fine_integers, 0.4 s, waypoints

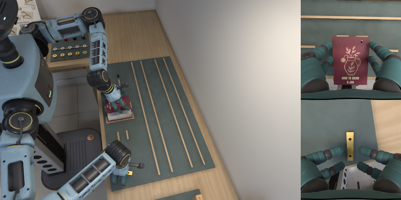R 362 -361 839, 0 0 -100, -35 -94 0, 25, tips 19 -20 109, 19 21 109, -19 20 109, -19 -20 109. L 413 -44 899, 39 1 -92, 1 -100 -1, 74, tips 19 45 131, 19 -45 131, -19 -48 131, -19 48 131. Base. Camera 384 -607 1711, 17 55 -82, 97 -23 5
36243,-36097,83924,-30912,5584,-50,2482,1858,-2046,10931,1857,2056,10887,-1857,1998,10875,-1857,-2003,10885,41344,-4403,89891,-30664,-52,-6216,7413,1857,4513,13100,1857,-4520,13123,-1857,-4792,13097,-1857,4788,13099,0,0,0

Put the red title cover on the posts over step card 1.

36244,-35999,83946,-30909,5578,-50,2487,1858,-2063,10940,1857,2047,10896,-1857,1998,10814,-1857,-2070,10960,41437,-4693,89337,-30729,-28,-6297,7478,1857,4560,13075,1857,-4558,13121,-1857,-3479,13089,-1857,3475,13091,-21,-17,0
